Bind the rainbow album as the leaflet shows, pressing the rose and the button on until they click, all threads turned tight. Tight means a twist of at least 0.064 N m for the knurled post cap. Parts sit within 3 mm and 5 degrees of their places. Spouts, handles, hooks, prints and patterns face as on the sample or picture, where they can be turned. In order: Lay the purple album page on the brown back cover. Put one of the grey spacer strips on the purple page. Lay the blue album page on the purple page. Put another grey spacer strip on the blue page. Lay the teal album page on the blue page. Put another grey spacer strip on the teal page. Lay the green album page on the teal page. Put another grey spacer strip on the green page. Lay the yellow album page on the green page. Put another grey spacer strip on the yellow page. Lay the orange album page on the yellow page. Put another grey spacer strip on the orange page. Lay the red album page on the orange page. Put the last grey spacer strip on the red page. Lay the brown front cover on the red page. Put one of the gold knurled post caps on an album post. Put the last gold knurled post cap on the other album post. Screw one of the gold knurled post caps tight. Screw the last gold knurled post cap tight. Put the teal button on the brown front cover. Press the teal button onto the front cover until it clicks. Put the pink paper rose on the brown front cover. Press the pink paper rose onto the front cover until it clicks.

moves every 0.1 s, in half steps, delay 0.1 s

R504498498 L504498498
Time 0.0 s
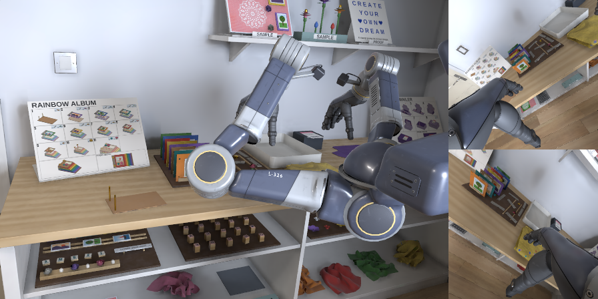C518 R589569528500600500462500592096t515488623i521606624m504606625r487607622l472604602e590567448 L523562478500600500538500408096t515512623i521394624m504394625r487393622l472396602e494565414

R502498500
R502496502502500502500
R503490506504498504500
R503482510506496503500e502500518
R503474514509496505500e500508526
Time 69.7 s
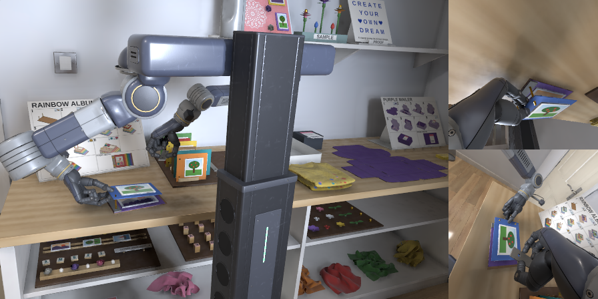C518 R452603537500600500400500499008t518530607i518562609m506544565r490542558l478541553e527555601 L413629521599506509505401512000t515458624i525447626m507446625r490457556l478459551e388574447

hold
L502502500495500509500
L502504500492500519500
L504504502490500527500
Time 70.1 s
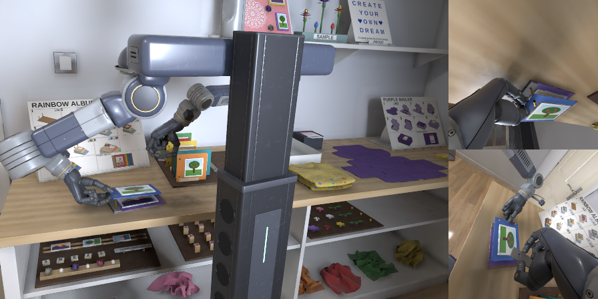C518 R452603537500600500400500499008t518530607i518562609m506544565r490542558l478541553e527555601 L413629521599514509512402515000t516458624i525447626m507446625r490457556l478459551e387573447

L504504500487500531500t502482493
L504504500487502531500
L504506502489502529500
L504504502490500525500e485474513
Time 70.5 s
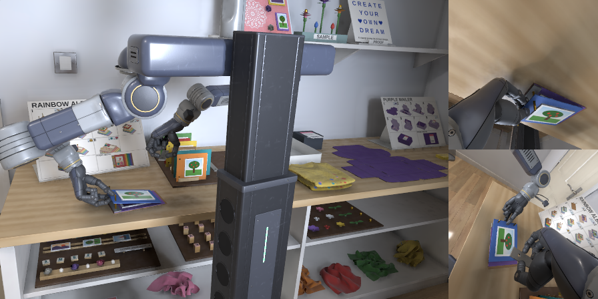C518 R452603537500600500400500499008t518530607i518562609m506544565r490542558l478541553e527555601 L413632521593537505535409524000t515458624i524448626m507445625r490457556l478459551e384568448

L504502500492500519500t504482493m498509496
hold
hold
hold
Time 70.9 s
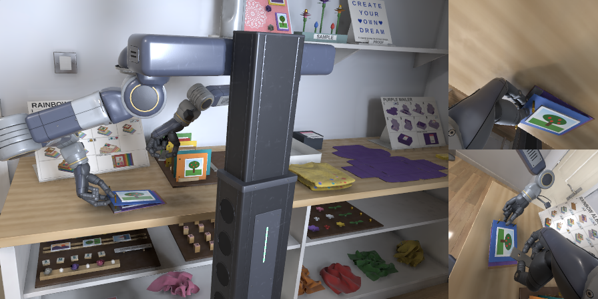C518 R452603537500600500400500499008t518530607i518562609m506544565r490542558l478541553e527555600 L413633521590544504542413527000t514458624i524448626m505444626r490457556l478459551e383565450

hold
R485502487502492500500 L504498500t503486495i498507497m500507496
R465506471502482500500 Lt501495499i499502499m500502499
R444512455502470500500 L504496500t500501500i500499500m500499500
R427518446502462502500e424492477 L502496498t500502500i500498500m500498500
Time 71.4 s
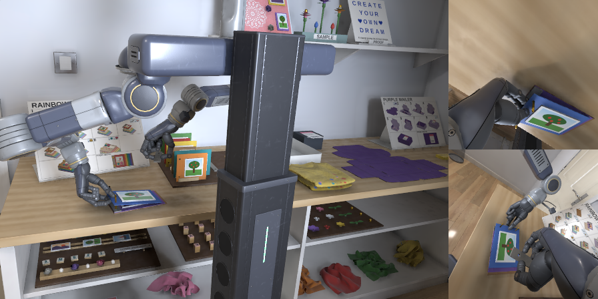C518 R445605531500600501401500486008t518530607i518562609m506544565r490542558l478541553e518555598 L414632521590544504542413527000t514459625i524447626m505443626r490457556l478459551e383565450

R416526441502462502500 L491498493t500503500i500497500m500497500
R414534442504466502500 L481498488t500504500i500496500m500496500
R425534449502472502500 L474496484t501506500i500494500m500496500r500502504l500500503
R440530459500478502500e444508461 L470494485t501504500m501499500r500501503l500501503
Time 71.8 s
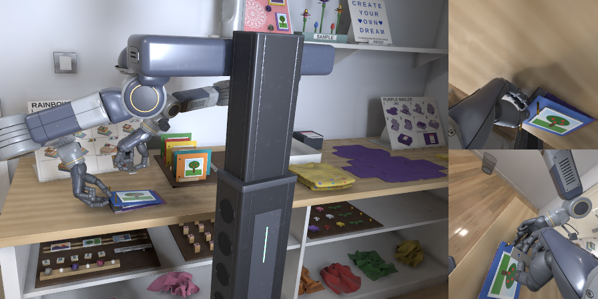C518 R426612519500600503408501461008t518530607i518562609m506544565r490542558l478541553e499556590 L409632519590544504542413527008t514464625i524442626m505439626r490458556l478459552e383564448

R455528470500486502500 L463482491i499498499m501501499r500502507l501502506
R470526481500490502500 L455470496r500501504
R485528489 L452464500l500500503
R496530496 L456466502r500500502l500500502e489474511
